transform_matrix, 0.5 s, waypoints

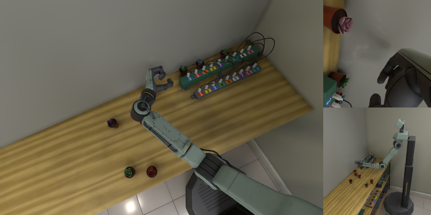R 751 25 174, 9 -94 -33, 99 11 -2, 14, tips 22 33 129, 23 80 130, 8 53 89, -14 49 80. Base. Camera 347 191 840, 38 -8 -92, -45 -88 -11
matrix: -0.054 0.994 0.093 0.751 0.329 0.106 -0.938 0.025 -0.943 -0.020 -0.333 0.174; gripper: 0.014; thumb: 0.022 0.033 0.129; index: 0.023 0.080 0.130; middle: 0.008 0.053 0.089; ring: -0.014 0.049 0.080
base: 0.000 0.000 0.000

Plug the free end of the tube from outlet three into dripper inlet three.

done
